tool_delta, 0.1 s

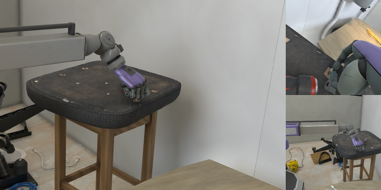R 16 578 1499, 9 98 17, 90 0 -43, 0, tips 18 38 103, 19 57 102, 7 34 78, -8 30 71, -18 31 62. Camera 783, 2 35 94, 100 -7 0

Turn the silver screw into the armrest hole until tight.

R499501500503497486501t500498500i500501500m500500500r499501500l501500501
